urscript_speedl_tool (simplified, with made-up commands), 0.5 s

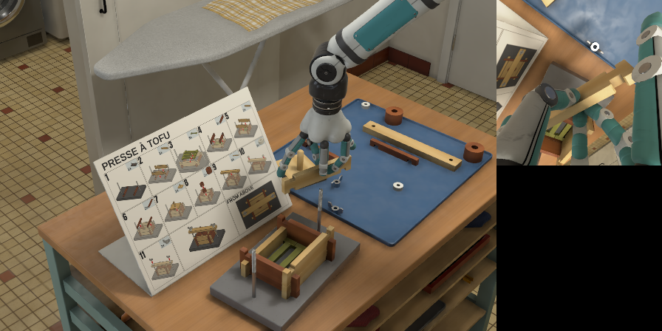R 157 923 1271, 0 100 0, 48 0 -88, 8, tips 0 -12 146, 99 -32 141, 7 10 145, -6 10 145, -89 -29 145. Base. Camera 1086, 0 59 81, 100 1 0

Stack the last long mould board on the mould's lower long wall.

speedl(in_tool([-0.260, 0.071, -0.015, 0.01, -0.01, -0.69]), a=5)
rq_move(255)
set_thumb([0.000, -0.002, 0.002])
set_index([0.000, 0.000, 0.000])
set_middle([0.000, 0.002, 0.002])
set_ring([-0.002, 0.002, 0.002])
set_little([0.000, 0.000, 0.000])
set_base([0.000, 0.000, 0.000])
